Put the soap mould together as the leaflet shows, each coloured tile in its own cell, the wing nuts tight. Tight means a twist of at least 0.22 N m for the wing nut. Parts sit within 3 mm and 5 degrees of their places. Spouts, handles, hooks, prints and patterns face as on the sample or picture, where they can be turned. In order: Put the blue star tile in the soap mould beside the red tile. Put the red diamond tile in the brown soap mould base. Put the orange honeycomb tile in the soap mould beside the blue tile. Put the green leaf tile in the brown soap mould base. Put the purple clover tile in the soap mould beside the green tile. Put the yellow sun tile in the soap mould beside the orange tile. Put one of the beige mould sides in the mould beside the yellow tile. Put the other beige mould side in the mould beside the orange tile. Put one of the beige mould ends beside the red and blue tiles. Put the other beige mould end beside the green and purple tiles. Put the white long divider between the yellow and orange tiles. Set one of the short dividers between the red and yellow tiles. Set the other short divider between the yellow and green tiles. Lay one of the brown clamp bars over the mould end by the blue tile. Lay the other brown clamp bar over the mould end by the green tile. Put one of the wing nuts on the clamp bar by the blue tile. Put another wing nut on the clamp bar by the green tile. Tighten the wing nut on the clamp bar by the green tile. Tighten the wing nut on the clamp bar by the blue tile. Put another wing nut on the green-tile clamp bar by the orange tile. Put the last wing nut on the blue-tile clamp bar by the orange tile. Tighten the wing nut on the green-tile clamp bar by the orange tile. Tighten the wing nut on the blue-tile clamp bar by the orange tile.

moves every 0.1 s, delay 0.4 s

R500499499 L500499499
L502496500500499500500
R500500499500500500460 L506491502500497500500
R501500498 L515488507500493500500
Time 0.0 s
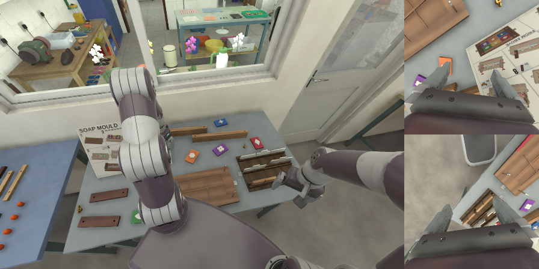C551 R579643295501600500412500547094e563535249 L450669364500600500412500547094e460555325

L526489512500487500500
L535496517500482500500
L540506521500479500470
L543514523500478500500
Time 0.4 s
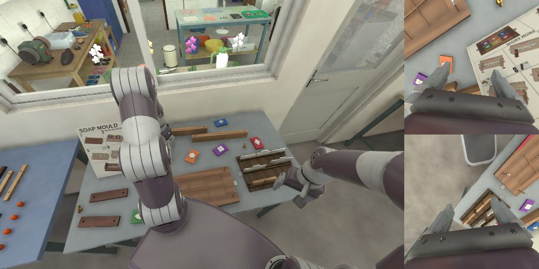C551 R579643295501600500412500547056e563535249 L453666366500600500410500543094e462553325

L543519523500478499500
L542523522501478499500
L540525521501479499500
L537526519501481499500
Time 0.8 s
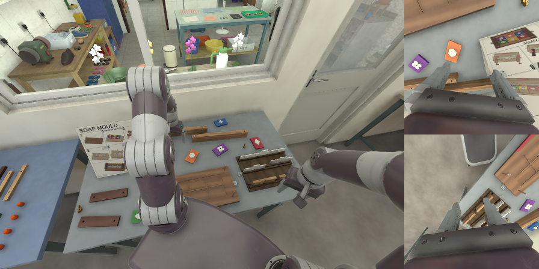C551 R579643295501600500412500547054e562535249 L468668374499600500401499516065e471557331

L534528517501482499500
L526526513501486500500
L516520508501491500500
L508512504
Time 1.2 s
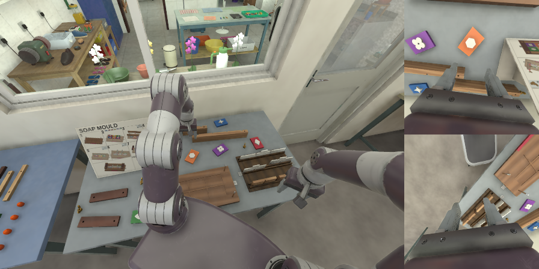C551 R579643295501600500412500547054e562535249 L486680385500600500401500483064e480568339

L503504500501499499500
hold
L499499499
hold
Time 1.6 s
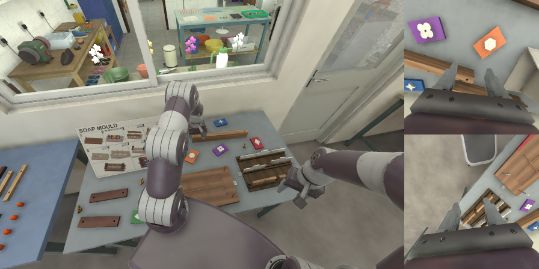C551 R579643295501600500412500547054e562535248 L492687388500600500404500472064e485576344

hold
hold
R500499498 L500498498
hold
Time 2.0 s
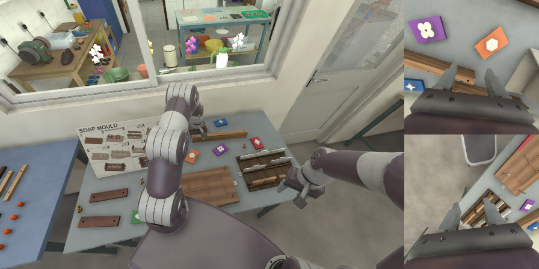C551 R579643295501600500412500547054e562535249 L492687388500600500404500472064e485576344

hold
hold
hold
B503498501
B511494503
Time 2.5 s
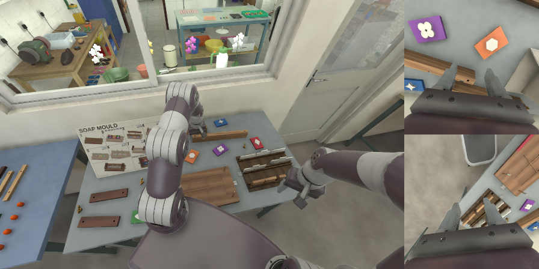C551 R579643295501600500412500547054e562535249 L492687388500600500404500472064e485576344

B523488506
B534482509
B544477511
B552473513
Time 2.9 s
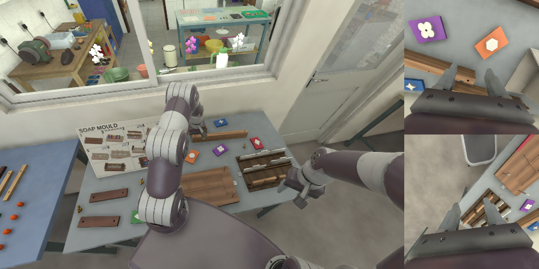C551 R580643295501600500412501547054e564535250 L493687388501600501404501472064e486576345

B557470515
B558469515
B559469515
B557471515
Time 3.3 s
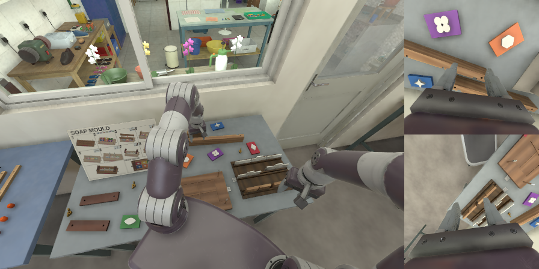C551 R580643295501600500412500547054e563535249 L493687388500600501404501472064e486576345

B551474514
B543477511
B534482509
B524487506
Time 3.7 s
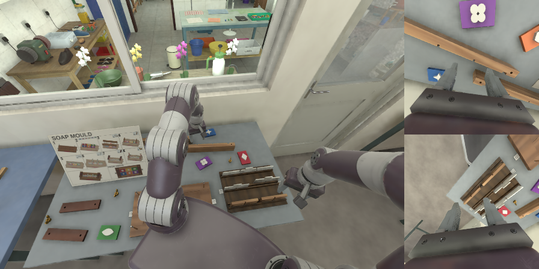C551 R579643295500600500412500547054e562535249 L492687388500600500404500472064e484576344

B512494503
hold
hold
hold
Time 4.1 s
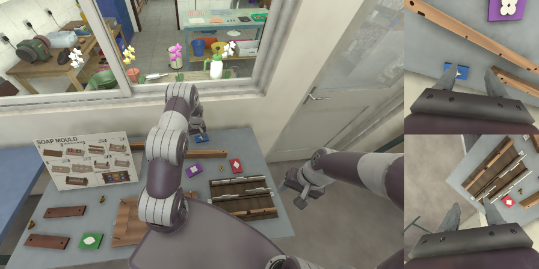C552 R578643294500600500412500547054e560535247 L491687387500600500404500472064e483576343

hold
hold
hold
hold
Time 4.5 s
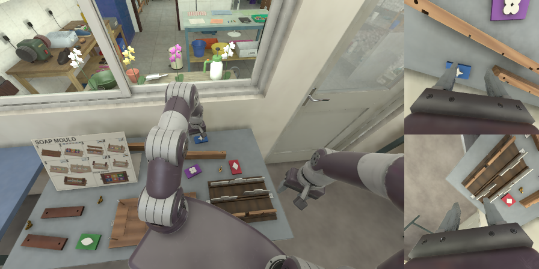C551 R579643295501600500412500547054e563535249 L492687388500600501404501472064e485576344

L499498498
hold
hold
R498504505500498500500 L502503505
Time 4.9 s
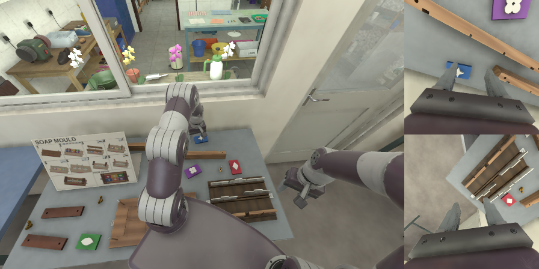C551 R579643295501600500412500547054e562535248 L492687388500600500404500472064e484576344

R495509511500496500500 L503507513
R490517521500493500500 L505514524
R486524529500491500500 L507520532
R483529535501489500500 L507524532
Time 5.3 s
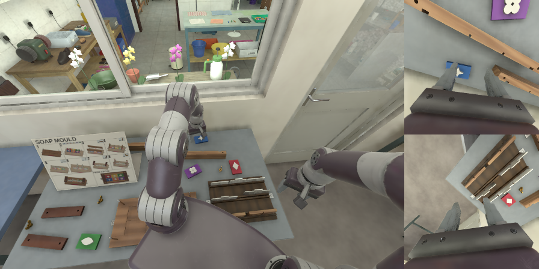C551 R579643296501600500411500546054e563536250 L492688389500600500404500472064e485577345

R482530537501488500500 L506524528
R481530536501487501500 L504517517
R481530536501487501500 L502510508
R482530536501487500500 L501504502
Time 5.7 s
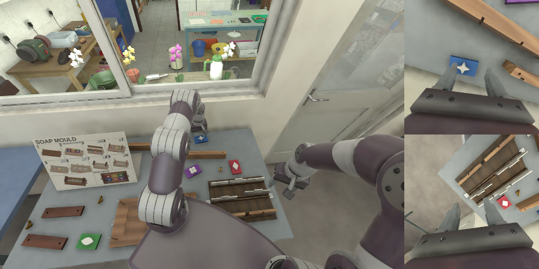C551 R574653307501600500406501535054e563541264 L495695400500600500404500472064e486590351

R482530537501488500500
R482530538502488501500
R482530538502488501500
R482531537501487500500
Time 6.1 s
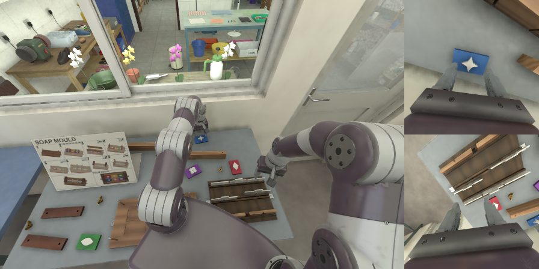C551 R565668324501600499401501515054e561551281 L496701405500600500404500472064e487598353

R482532536501487500500
R483533536502488501500
R484534534502489501500
R487535528501491500500
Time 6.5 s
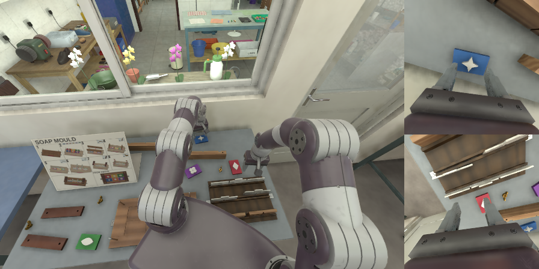C551 R558679338501600499400501500054e557566295 L496701405500600500404500472064e487598353

R490532521501493500500
R494524512502495501500
R497514505
R500506501 L500498498
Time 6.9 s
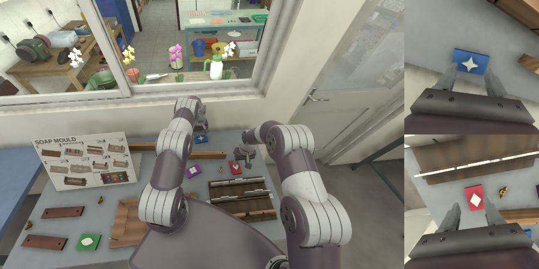C551 R551693351500600500401500485054e553583305 L496701405500600500404500472064e487598352

hold
R501499499500500500500
hold
R500499499
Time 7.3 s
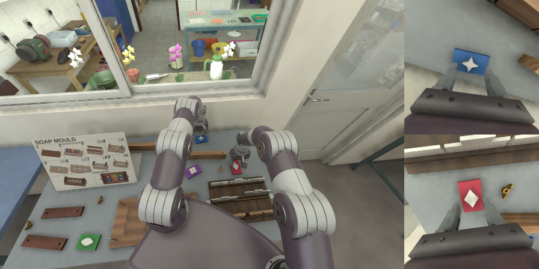C551 R549701355500600501402500481054e552591308 L496701405500600500404500472064e487598352

hold
hold
hold
hold
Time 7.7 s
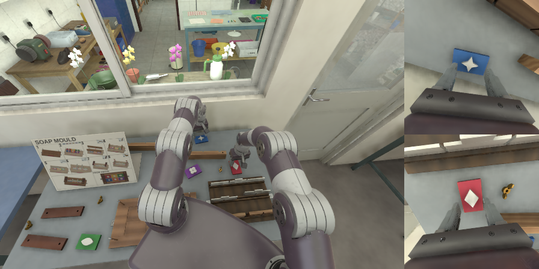C551 R550701355500600501402500481054e552591308 L496701405500600500404500472064e487598353

L501498498
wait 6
R501503497500501500500 L502502498500501500500
R501507496500502500500 L503506497500502500500
R501511495501503499500 L504510497501503500500
R501513496 L504512497501503500500
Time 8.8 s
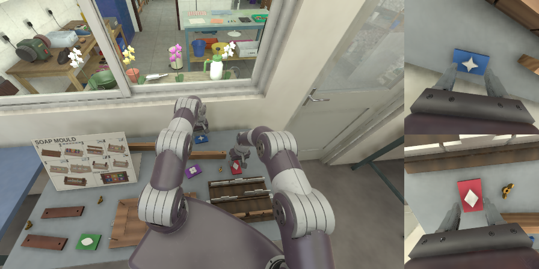C551 R550701355500600501402500481054e552591308 L496701405500600500404500472064e487598352

R500511497500501500500 L503510497
R500507498 L501506498500501500500
hold
hold
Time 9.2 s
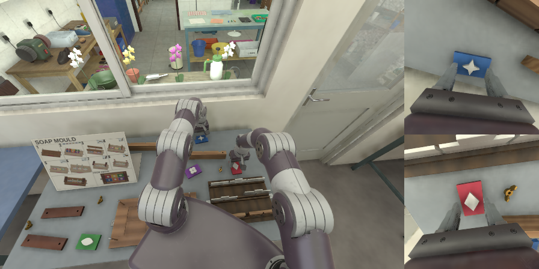C551 R550705354501600501401501484054e552594309 L497705404500600501403500475064e488601353

hold
R500499498501501500460 L501499498500500500460
R500499498501501500460 L501499498500500500460
R500499499500500500460 L500499499500500500460
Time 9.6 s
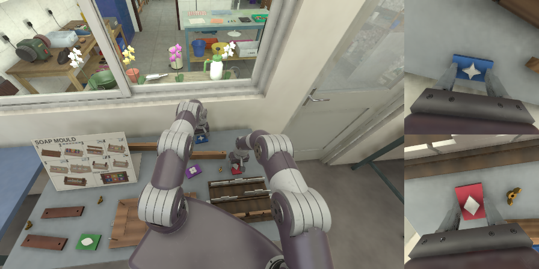C551 R550707354500600501401500484054e552595309 L498707404500600501403500476064e488603353

R501499499500499500490 L500498499500500500490
R501499499500500500490 L500498499500500500490
R500499499500500500490 L500498498501500500490
R500499499
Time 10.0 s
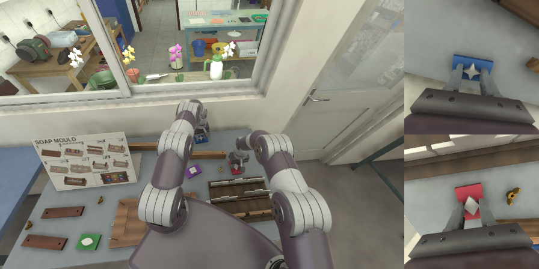C551 R550707354500600501401501485035e552595309 L498707404500600500403500476041e488603353

hold
L501499499
hold
hold
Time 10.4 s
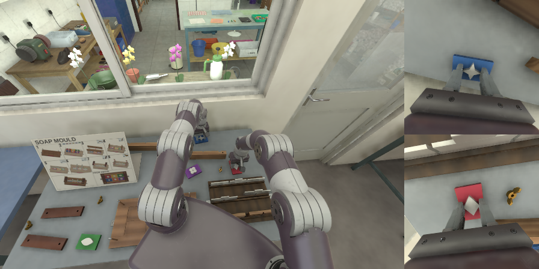C551 R550707354500600501401501484035e552595309 L497707404500600501403501476041e488602353

hold
R501494497500499500500 L500492496
R502488495500496500500 L500484492
R504478491500490500500 L501473484
R507470486500484500500 L501465474499500501500
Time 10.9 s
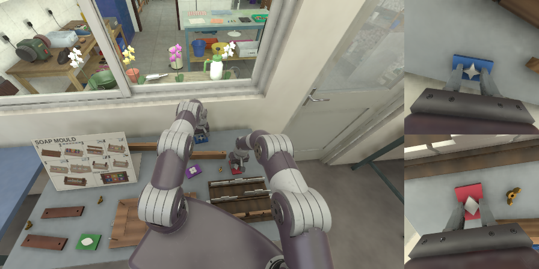C551 R550707354500600501401500484035e552595309 L498707404500600501403501476041e488602353

R509464482500478500500 L502461464
R510463479500474500500 L502462457
R511464478499473500500 L501464453
R510467480499475499500 L501466452
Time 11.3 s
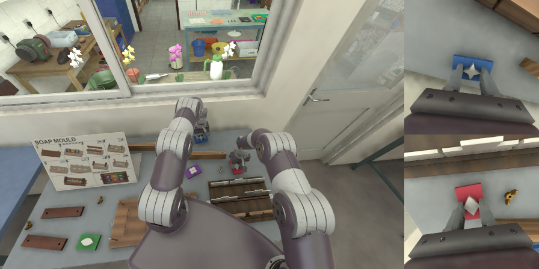C552 R551702351500600501403501474035e553587306 L498700400500600502403501476041e488590349

R508475485500481499500 L502468453
R505483489500487500500 L502471456
R503491494499493500500 L501477466
L500485477
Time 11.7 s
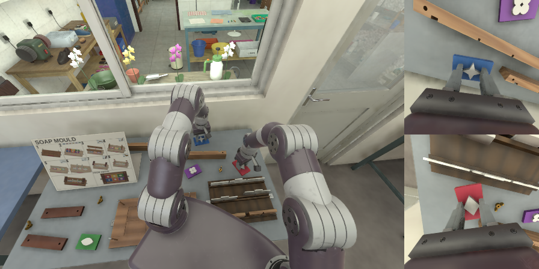C551 R555687344500600501418501442035e555572300 L498685383500600502403500476041e489570339

L500492489
L500497496499500500500
hold
hold
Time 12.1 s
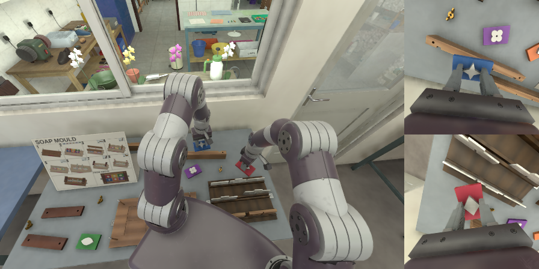C551 R557681341500600501429501430035e556568298 L499674368500600501403500476041e488559329

hold
hold
R500499498
hold
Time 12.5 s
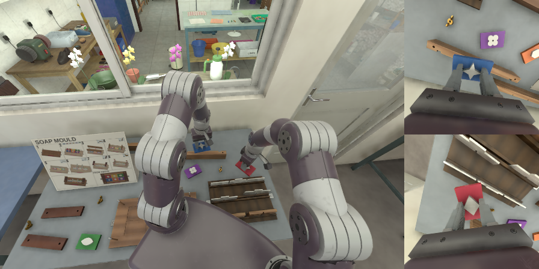C551 R557681341501600501429501430035e556568297 L499674366500600500403500476041e488559328

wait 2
B498502505
B494504515
R500498498 B489508526
B484511537
